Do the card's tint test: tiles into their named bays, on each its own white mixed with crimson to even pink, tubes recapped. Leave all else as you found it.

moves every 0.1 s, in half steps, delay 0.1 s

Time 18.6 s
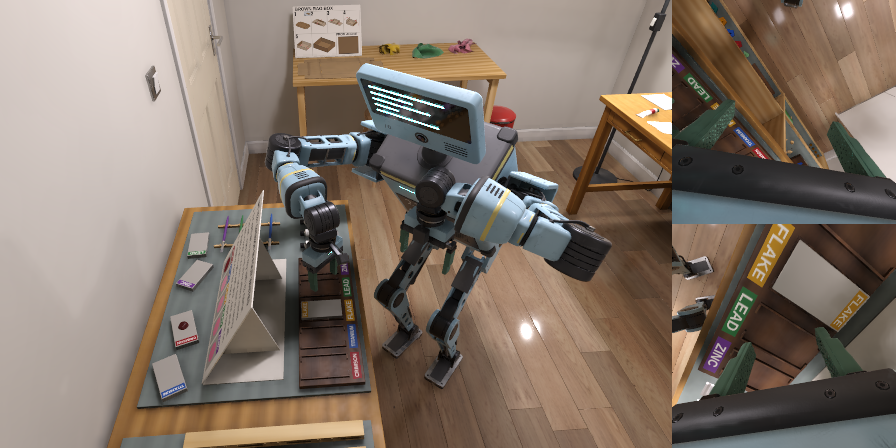C538 R488724468499600500430499428072e459664539 L552691452499600500575501434110e619652416

R498494561502578499500e485482548
R500494560502580499500
R499492558500580500500
R497492559500578500500
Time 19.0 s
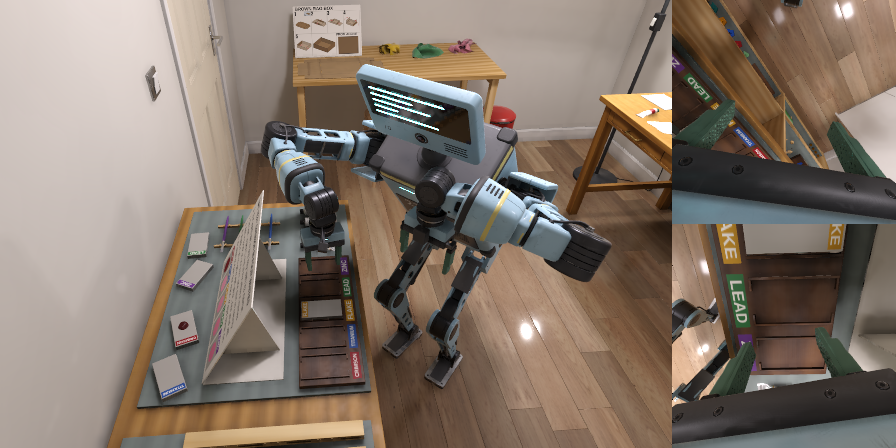C538 R488722481500600500402500481072e455660551 L552691452499600500575500434110e619653416

R497492559502578499500e492484553
R497492559502580499500e495482553
R499492558503580500500e491500552
R497492559500580500500e489512556
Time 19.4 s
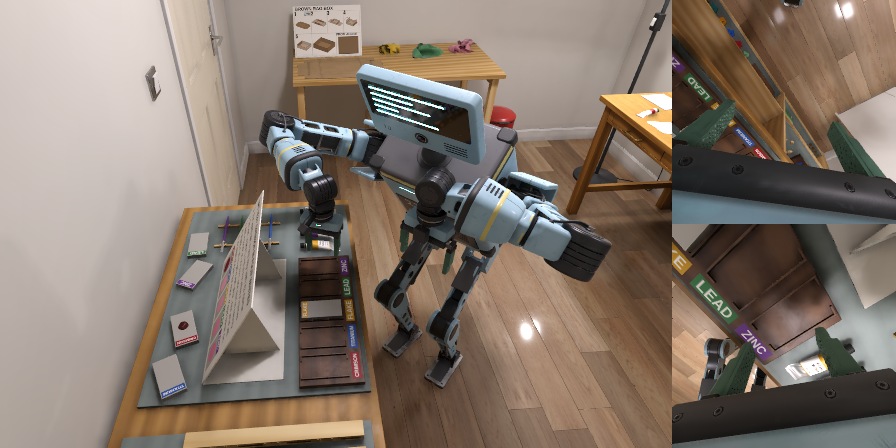C538 R487720496500600500411500546072e452657566 L552691452499600500575501434110e619653416

R494494559500578500500e487524557
R485494557500580500500e490524560
R473498556502580499500
R458498553502578499500e496526571
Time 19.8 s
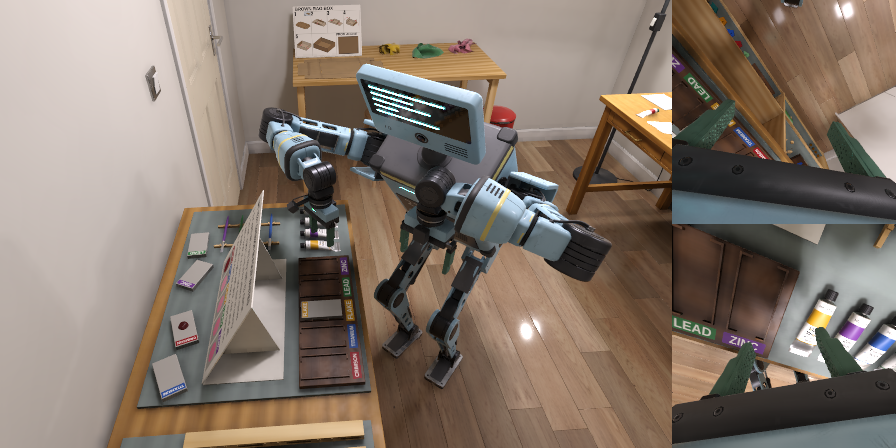C538 R486719507500600500447500585072e450661576 L552691452499600500575501434110e619653416

R445500553501580502500e497536575
R439500552501580502500e504528571
R441500551500578500500e510522572
R441500551500580500500e513520569
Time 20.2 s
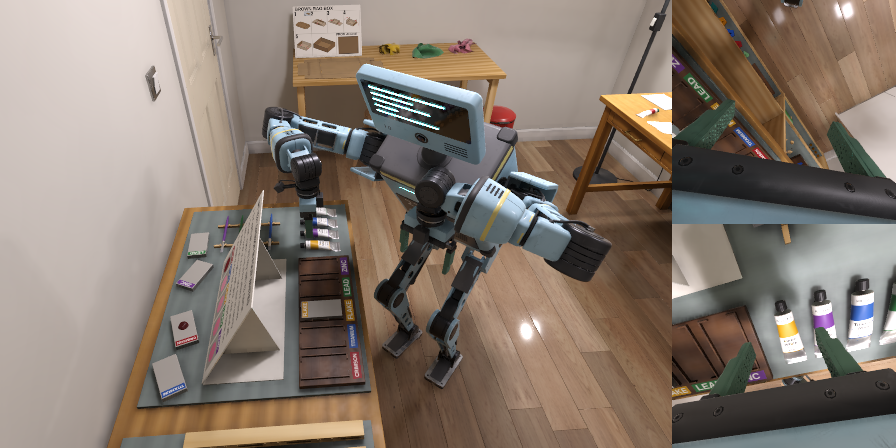C538 R473719520500600500511500599072e451668596 L552691452499600500575500434110e619653416

R438500551500580500500
R428500541500578500500
R415500529503576500500
R395500511503574500500
